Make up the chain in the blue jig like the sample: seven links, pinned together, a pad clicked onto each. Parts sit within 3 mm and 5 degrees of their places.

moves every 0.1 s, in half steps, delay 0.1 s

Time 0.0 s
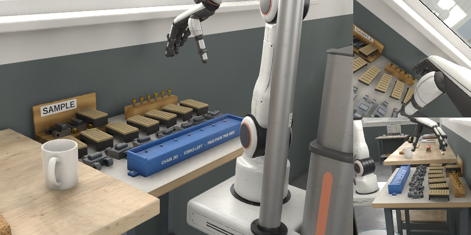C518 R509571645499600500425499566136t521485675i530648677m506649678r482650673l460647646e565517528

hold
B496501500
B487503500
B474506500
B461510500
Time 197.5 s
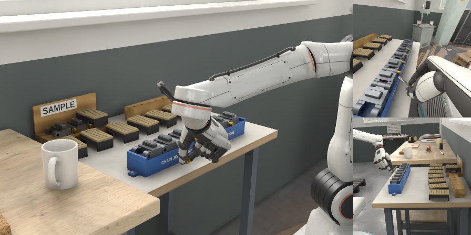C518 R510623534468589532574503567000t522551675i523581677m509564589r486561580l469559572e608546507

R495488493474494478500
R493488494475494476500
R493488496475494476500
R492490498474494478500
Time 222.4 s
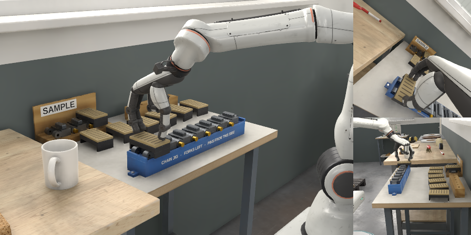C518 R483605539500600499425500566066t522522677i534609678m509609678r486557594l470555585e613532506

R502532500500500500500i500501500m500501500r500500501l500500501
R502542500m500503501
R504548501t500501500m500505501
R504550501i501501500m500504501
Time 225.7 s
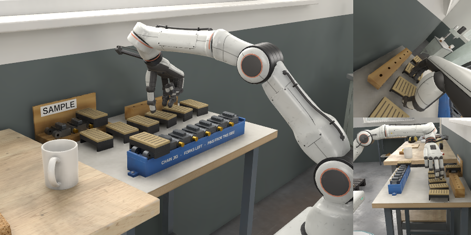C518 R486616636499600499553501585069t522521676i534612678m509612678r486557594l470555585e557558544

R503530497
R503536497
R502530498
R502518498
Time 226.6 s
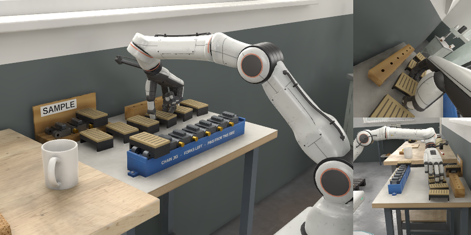C518 R487624636500600499553501585068t522521676i534611678m509611678r486557594l470555585e557558544

Rt500504500i500496500m500495500
Rt500504500i500496500m500495500
Ri500495500m500495500
Rt500499500i499500500m500499500
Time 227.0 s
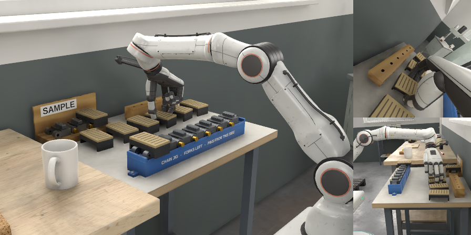C518 R487624636500600499553501585057t521526676i534605678m509605678r486557594l470555585e557558544

Rt501511499i499496500m500496499r500500498l501500498
Rt502524496i499491498m500491497r500500496l501500496
Rt502532493i499486497m499486495r500500496
Rr500500496l501501496
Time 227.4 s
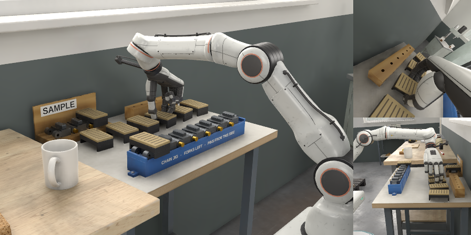C518 R487624636500600499553501585054t522528677i534603678m509603678r486557592l470556583e557558544

Rt502531493i498484497m499484496r500500496l501501496
Rr500500496
Rr500501496l500501497
Rm500484495r500501496l500501497
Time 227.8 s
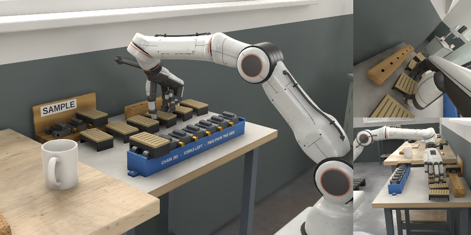C518 R487624636500600499553501585053t521528677i533603678m509603678r486557587l470557578e557558544

R502496498
R502476498r499501496l500501497
R506452493500502500500
R516432467500504500500
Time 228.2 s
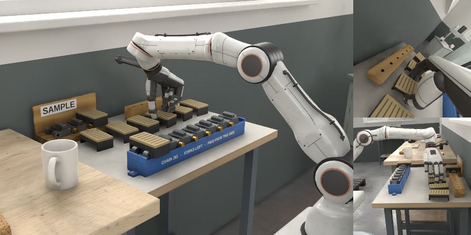C518 R487622636500600499553501585053t521528677i533603678m509602678r486558582l470558575e557558544

R529428435500504500500t502532492r500502499l500501499
R543438409500506500500
R550456396500508500500
R551464389498508498500r499502499
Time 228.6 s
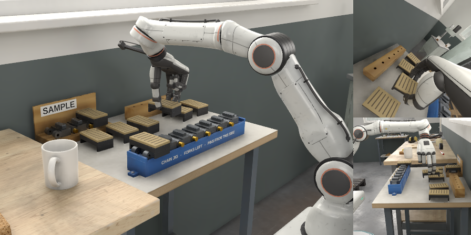C518 R493608621499600500557501582053t521528676i533603678m509603678r486560580l469559573e568545532

R551464390498508498500
R553464391498510498500
R553466391497510497500
R551466392497508497500
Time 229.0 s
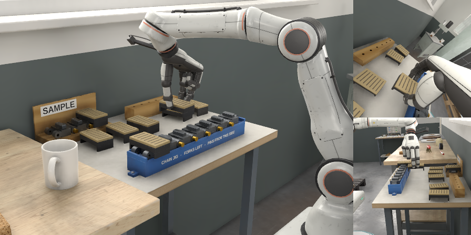C518 R503601600499600501561500579053t521528676i533603678m509603678r485561579l469559573e579538522

R547472398497508497500
R539496418497506497500
R529522445497504497500
R516540473
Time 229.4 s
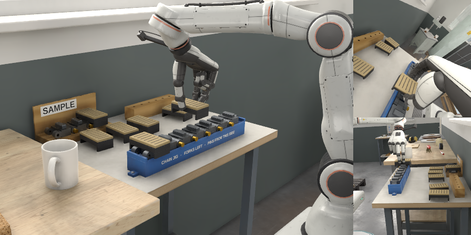C518 R512596578499600501565500576053t521528676i533603678m509603678r485561579l469559573e591533513

R506542491
R502528498
hold
hold
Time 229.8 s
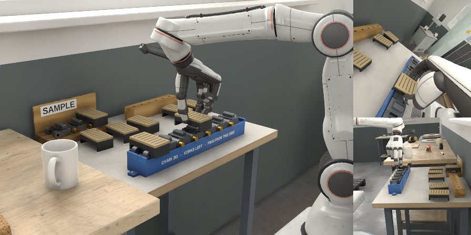C518 R514604574501600499566500575053t521528676i533603678m509603678r485561579l469559573e593533512

hold
R502510502500502502500
R502522502499502504500
R502528502
